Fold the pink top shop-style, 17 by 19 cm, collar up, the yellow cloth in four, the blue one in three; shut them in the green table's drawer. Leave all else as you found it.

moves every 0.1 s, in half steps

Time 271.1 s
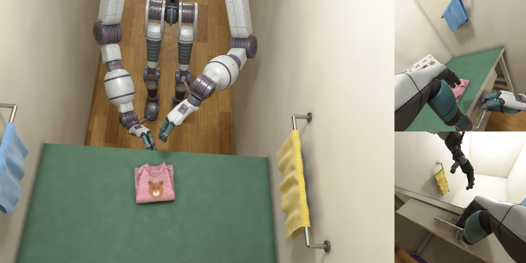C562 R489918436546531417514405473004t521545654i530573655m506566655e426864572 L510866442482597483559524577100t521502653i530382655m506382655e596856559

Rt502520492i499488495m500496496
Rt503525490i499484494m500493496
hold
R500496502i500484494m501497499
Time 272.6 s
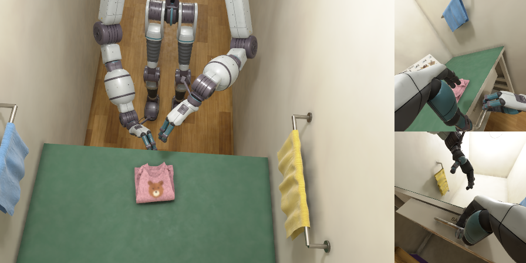C562 R489919437546531416514405473000t522547653i530572654m507562652e426864573 L510866442482597483559524577100t521502653i530382655m506382655e596856559

R501498534
R500498540
R500498544
R500496542498500502500
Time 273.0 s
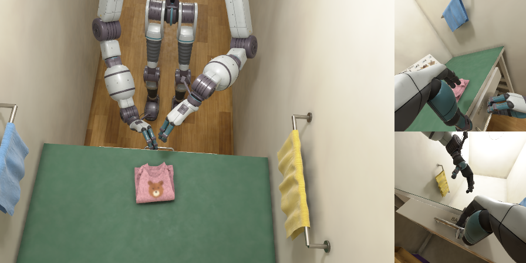C562 R489919444546531417514405473000t522548652i530572654m507562652e424866579 L510866442482597483559524577100t521502653i530382655m506382655e596856559

R500496544
R502498546e478502541
R502498550
R500498550
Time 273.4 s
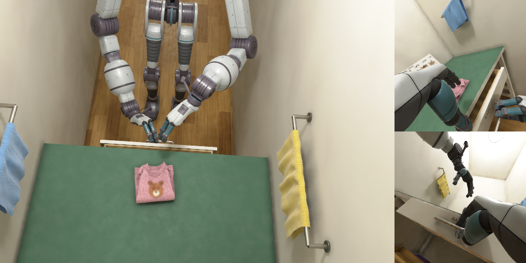C562 R490919453545531416514405473000t522548652i530572654m507562652e421867588 L510866442482597483559524577100t521502653i530382655m506382655e596856559

R500496548
R502498544
R500498540
R501498536
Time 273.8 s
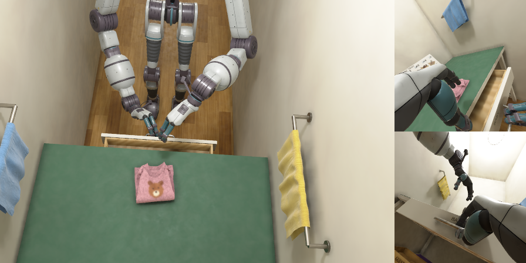C562 R490919460545530416515405473000t522548652i530572654m507562652e419867595 L510866442482597483559524577100t521502653i530382655m506382655e596856559

R501498532t503522492
R501498530
R501498520
hold
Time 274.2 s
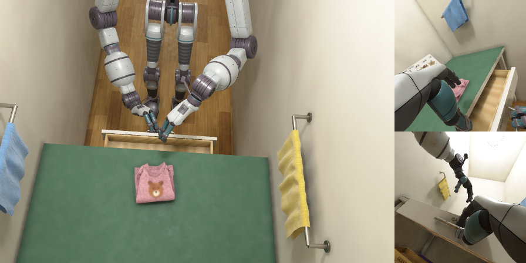C562 R490919465545530416514405473000t522548653i530572654m507562652e418867600 L510866442482597483559524577100t521502653i530382655m506382655e596856559

hold
R501498518
R501498532
R500498540
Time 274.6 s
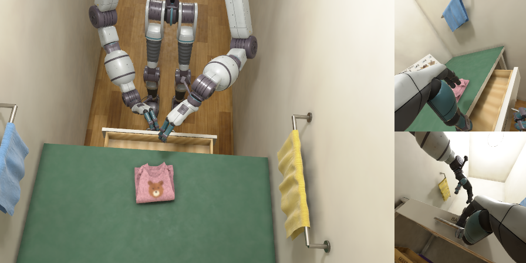C562 R490919469546530416514405473000t522548653i530572654m507562652e417867602 L510866442482597483559524577100t521502653i530382655m506382655e596856559

R500498540
R502498538
R502498538
R500498538
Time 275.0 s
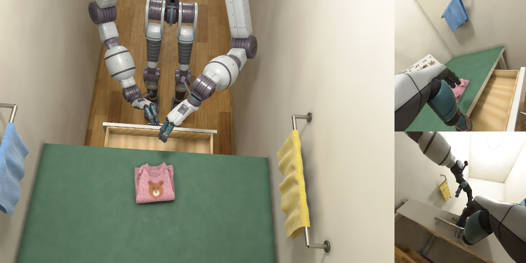C562 R490919475545530416515405473000t522548653i530572654m507562652e416866608 L510866442482597483559524577100t521502653i530382655m506382655e596856559

R500498538
R502498538
R502498538
R500498538
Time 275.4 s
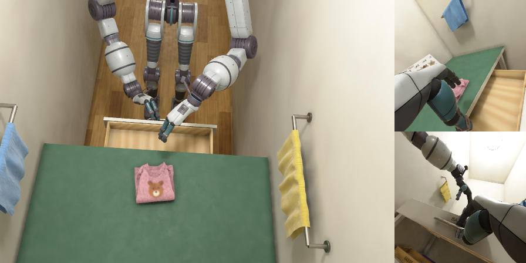C562 R490919483546530416515405473000t522548653i530572654m507562652e415866614 L510866442482597483559524577100t521502653i530382655m506382655e596856559

R500498538
R502498538
R501498536
R501500524
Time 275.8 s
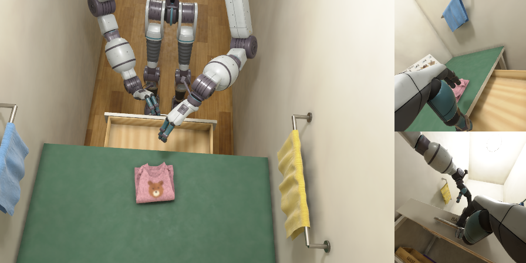C562 R490919490546530416514405473000t522548653i530572654m507562652e413865620 L510866442482597483559524577100t521502653i530382655m506382655e596856559

hold
R500498504
hold
R502498506
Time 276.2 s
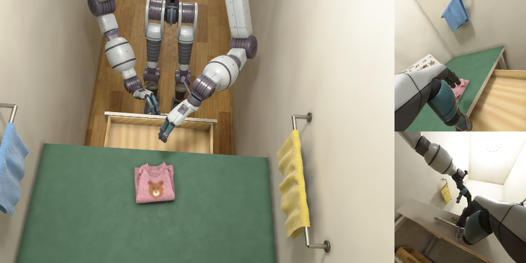C562 R490919490546530416514405473000t522548653i530572654m507562652e413865620 L510866442482597483559524577100t521502653i530382655m506382655e596856559

R502498512
R501498520
R501498524
R501498524
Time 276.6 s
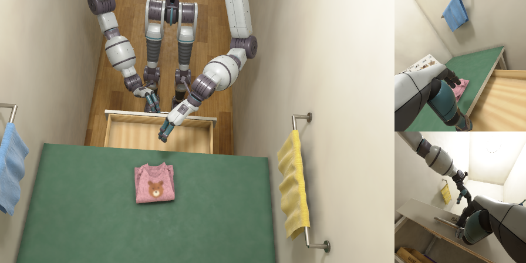C562 R491919494546530416515405473000t522548653i530572654m507562652e413864623 L510866442482597483559524577100t521502653i530382655m506382655e596856559

R501498524
R501498524
R501500524
R501500524t504521491i499483493m500497498
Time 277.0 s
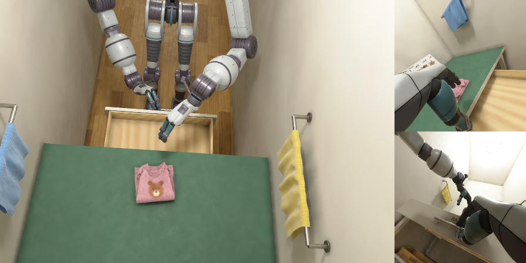C562 R491919498546530416515405473000t522548653i530572654m507562652e412863626 L510866442482597483559524577100t521502653i530382655m506382655e596856559

R501498524
R501498522
R501498516
hold
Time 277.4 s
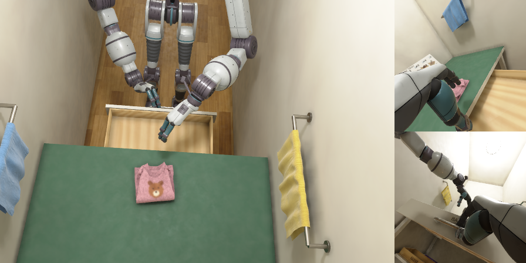C562 R491919501546530416515405473000t522548652i529572654m507562652e412863628 L510866442482597483559524577100t521502653i530382655m506382655e596856559

hold
hold
R500500512
R501500520
R501500524
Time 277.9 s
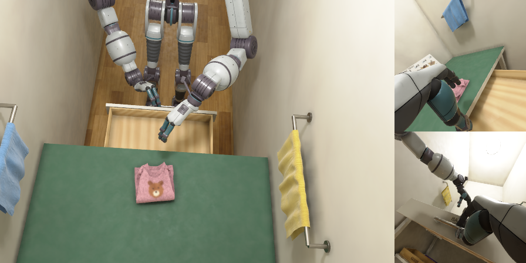C562 R491919503546530416515405474000t522548652i529572654m507562652e412863629 L510866442482597483559524577100t521502653i530382655m506382655e596856559

R501500524
R501498524
R501498522
R501500522
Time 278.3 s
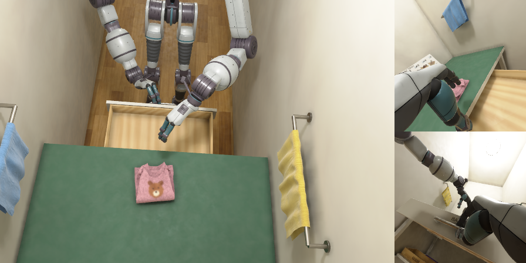C562 R491919506546530416515405473000t522548652i529572654m507562652e411862632 L510866442482597483559524577100t521502653i530382655m506382655e596856559

R501500524
R501500524
R501500522
R501500516
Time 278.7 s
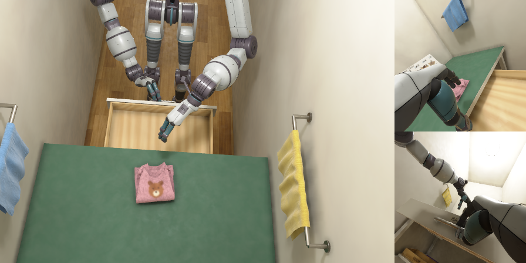C562 R491919510546530416514405474000t522548652i529572654m507562652e411861635 L510866442482597483559524577100t521502653i530382655m506382655e596856559

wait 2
Rt502516495i500487496m500498499
Rt501505499i500496499m500499500
Rt500499500i500501500m500501500
hold
R500500504t500500499m500501499
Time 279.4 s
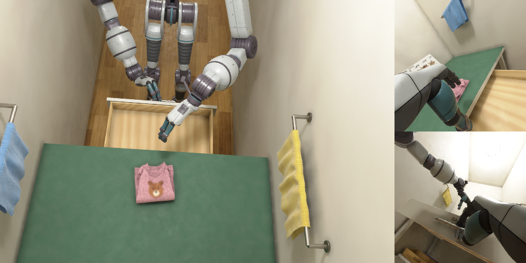C562 R491919511546530416515405474002t522546653i529574654m506564652e411861636 L510866442482597483559524577100t521502653i530382655m506382655e596856559

Rt501500499i500500499m500501499e494498500
Rt501498500i500502500m500503500
Rt500493500i500507500m500509500
Rt500488500i500512500m500511500
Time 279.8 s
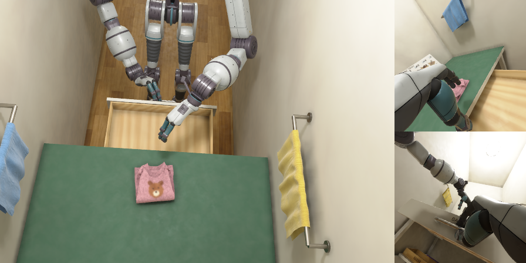C562 R491919511546530416515405474008t522543652i530577654m506568652e410860635 L510866442482597483559524577100t521502653i530382655m506382655e596856559

Rt499487500i500513500m500519501
Rt499490501i500508500m500515502
Ri500502500m499509502
Ri500499500
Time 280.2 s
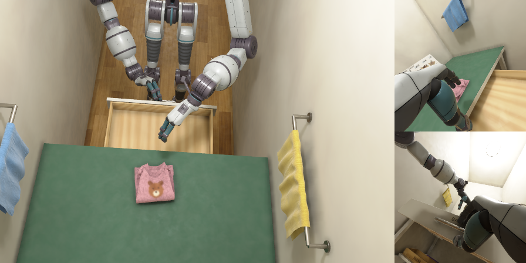C562 R491919511546530416515405474037t521530653i530589654m506586654e410860635 L510866442482597483559524577100t521502653i530382655m506382655e596856559

Ri500498500
L500500500
hold
R498500504
R491496522
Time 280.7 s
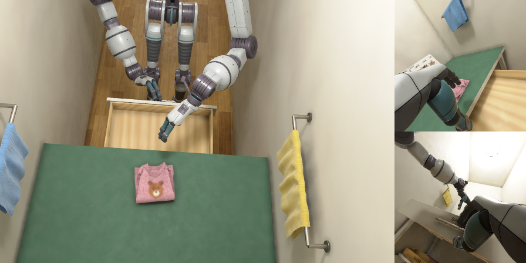C562 R491919512546530416515405474037t521529653i530587654m505587654e410860636 L510866442482597483559524577100t521502653i530382655m506382655e596856559

R482490541
R478486543
R479482531502500500500
R481474515508502502500
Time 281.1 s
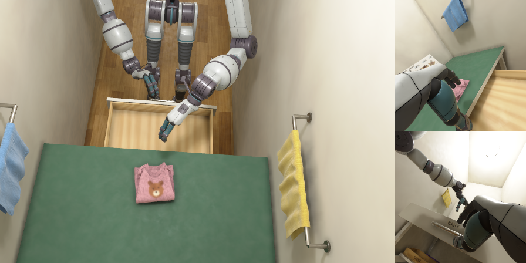C562 R486915520545532417515405472037t521529653i530587654m505587654e405856643 L510866442482597483559524577100t521502653i530382655m506382655e596856559

R484466505514506507500
R482456499518508509500
R480448499518506509500
R480440499520506509500
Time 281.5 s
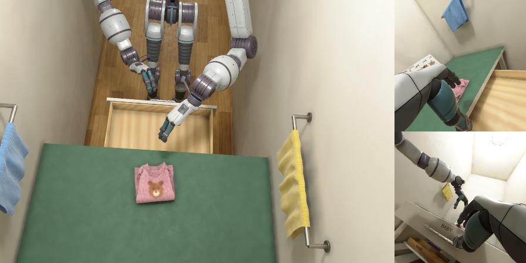C562 R483907520540544420519410460037t521529653i530587654m505586654e401850653 L510866442482597483559524577100t521502653i530382655m506382655e596856559

R478436497520508509500
R476436495520508511500
R476440493522508511500
R477444487522506509500
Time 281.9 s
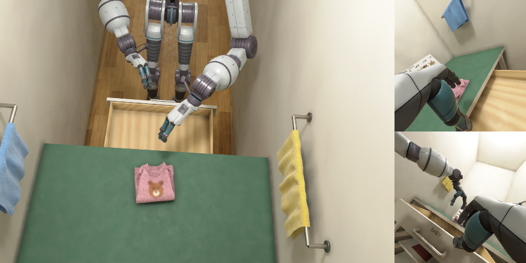C562 R477894519532560426524420445037t521529653i530587654m505586654e402843665 L510866442482597483559524577100t521502653i530382655m506382655e596856559

R479448479522504509500
R479450463524502511500
R480450449526502511500
R483448433526502509500
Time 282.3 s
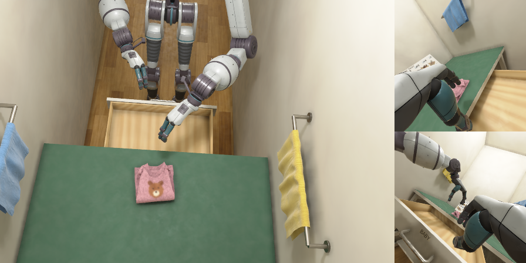C562 R472883510524576440529435430037t521529653i530587654m505586654e409845667 L510866442482597483559524577100t521502653i530382655m506382655e596856559

R487454429526502509500e566560445
R492472456516502507500e546540458
R497490486
hold
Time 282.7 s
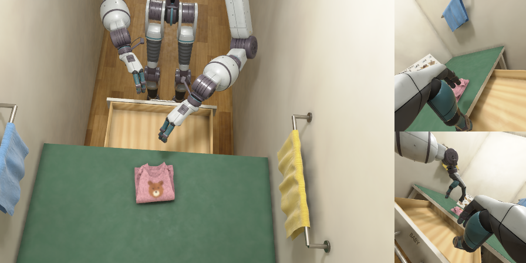C562 R470878503521582447530443423037t521529653i530587654m505586654e418853659 L510866442482597483559524577100t521502653i530382655m506382655e596856559

R500500502
R500498494502500500500t500498500i500502500m500502500 L500498498t501498500i500501500m500502500
R498484458512500504500t500494500i500505500m500506500 L503500486500498498500t501495500i500504500m500505500
R493470420524502509500t500491500i500508500m500509500 L503500476502494498500t500492500i500508500m500508500
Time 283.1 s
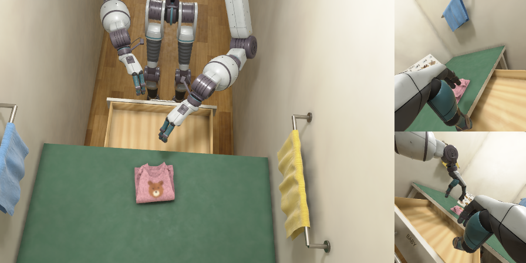C562 R470875497519585452531448420044t521526653i530590654m505590654e419856655 L510866441483597483558524578093t521498653i530384655m506385655e596856558

R492466404530502511500t500490500i500510500m500510500 L503500468504492498500t500490500i500510500m500510500
R494472406530502511500t500489500i500511500m500511500 L505502466504492496500t500490500i500511500m500510500e479496477
R494478412522500511500t500491500i500509500 L503500466502492494500t500496500i500504500m500505500e477494475
R493484418514498509500 L503498466502492496500t500496500i500504500m500504500e479494473
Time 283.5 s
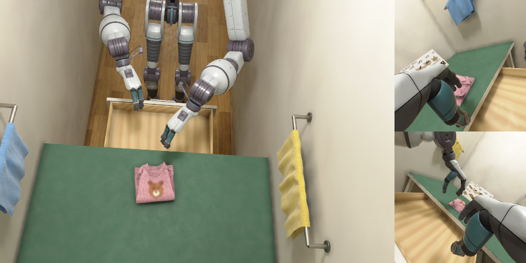C562 R468870477511594468534466412068t521514653i530602654m505602654e424867623 L511866433487598485554520582074t521489653i530395655m506395655e592855553

R495488420510496506500 L506496462502492496500t500496500e479490469
R495490418508496506500 L506498458504490494500t500501500i500501500m500501500
R495488416508496506500e500498394 L506496454504490494500t500499500i500501500m500501500
R497492418508496504500 L506500452504490494500t500501500
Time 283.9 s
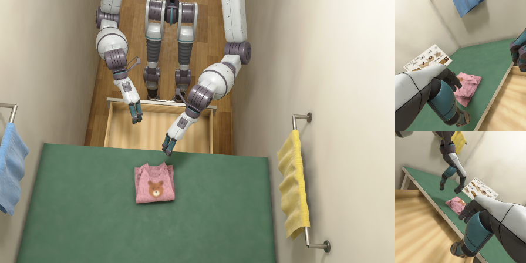C562 R467868460508597475538474411070t521513653i530603654m505603654e423868598 L513866424491599488549515586071t521488653i530396655m506397655e587852545

R499490418506496504500t501500500 L508498450504488494500
R499490418506496506500 L506496450504488494500
R499492420506498504500 L506496450502488494500
R499492420506498504500 L506498450502488494500
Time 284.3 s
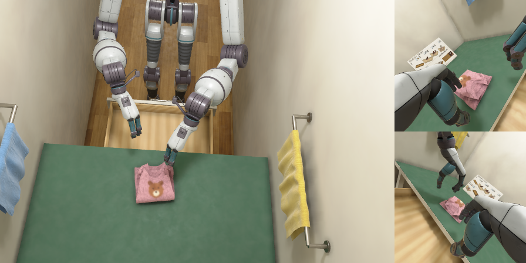C562 R467867444505598480541479411070t521513653i530603654m505603654e423865577 L514865414496599490542511590070t521488653i530397655m506397655e582848537

R501492422506496504500 L506498450504488494500
R501492424506496504500 L506496450504488494500
R503496426506498504500e515476425 L504498454504490494500e494470458
R503494428504498504500e519474427 L506498458502490494500e510464456
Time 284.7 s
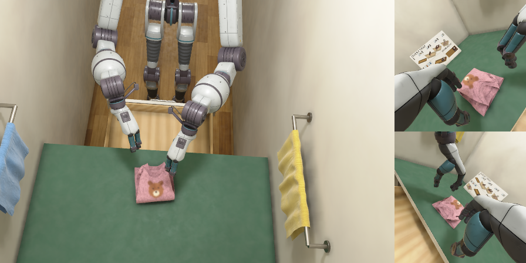C562 R467866428502599485543485411070t522513653i530603654m505603654e425859558 L515865404501600494535505594070t521488653i530397655m506397655e577842527

R505494430504496504500 L510496460502490494500e504466462
R505492430504496504500 L506494462502492496500
R507498434504498504500e503462436 L501500468502492496500
R506500438504498504500e483456437 L501502470502494496500e495474472
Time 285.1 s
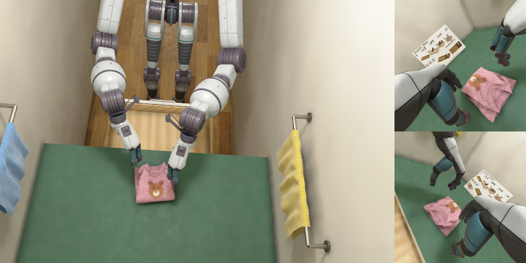C562 R468865411499599490546491412070t522513653i530603654m505603654e427851543 L517865395505600497528502596070t521488653i530397655m506397655e576836520

R504496440504498504500e484456439 L503498470502494496500e505468470
R504496440502498502500 L507496472502494498500e503470472
R506498442502498502500 L505500484e501484486
R506498444504498504500 L502498494500498500500
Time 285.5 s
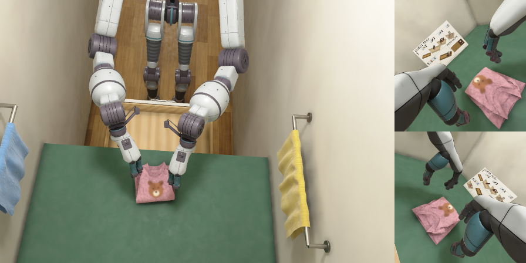C562 R469865398497600493548495412070t522513653i530603654m505603654e427842530 L518865390506600499525500597070t521488653i530397655m506397655e576830515

R508496446504498504500e506454448
R508498446502498502500e494450448
R506498446502498502500e504452452
R506500452502498502500e518458457
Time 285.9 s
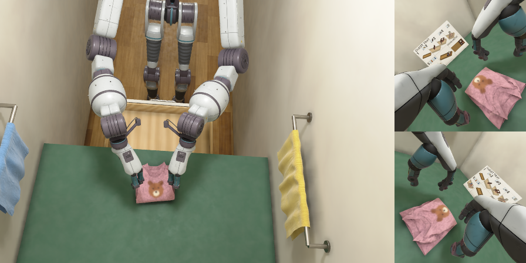C562 R471864387495600496549499413070t522513653i530603654m505603654e429831518 L518864391507600499524500597070t521488653i530397655m506397655e576830515

R505498470
hold
R500502502
hold
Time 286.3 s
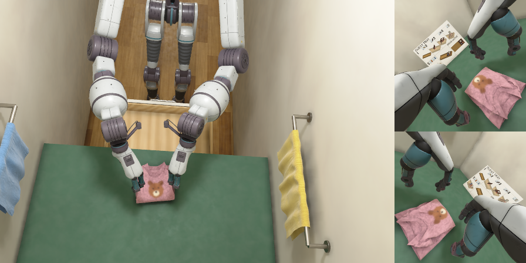C562 R471865384494600496550499413070t522513653i530603654m505603654e431828515 L518865391507600499524500597070t521488653i530397655m506397655e576830515

hold
hold
R502504500 L500506500
R502504500 L500506500
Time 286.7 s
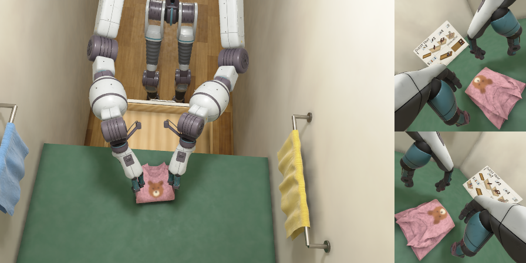C562 R471864384494600496550499413070t522513653i530603654m505603654e431828515 L518865390506600499524500597070t521488653i530397655m506397655e576830515

R500502500
hold
hold
B503500500
B514500500
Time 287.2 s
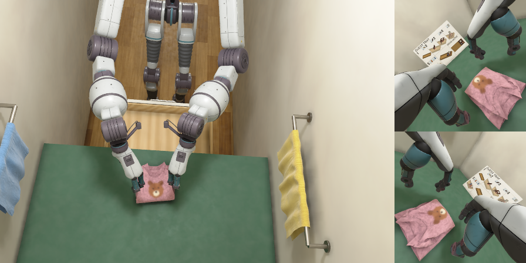C562 R471864384494600496550499413070t522513653i530603654m505603654e431828515 L518865391507600498524500597070t521488653i530397655m506397655e576830514

B529500500
B539500500
L501514486 B539500500
B528500500
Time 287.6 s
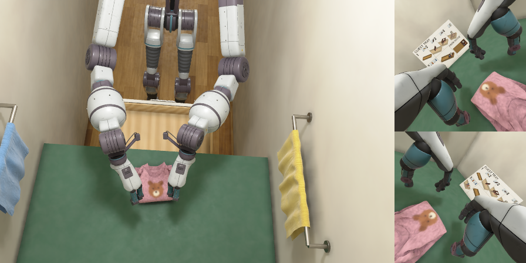C562 R471865369494600496550499413070t522513653i530603654m505603654e430828501 L518866375507600499524500597070t521488653i530397655m506397655e576830500

hold
hold
hold
hold
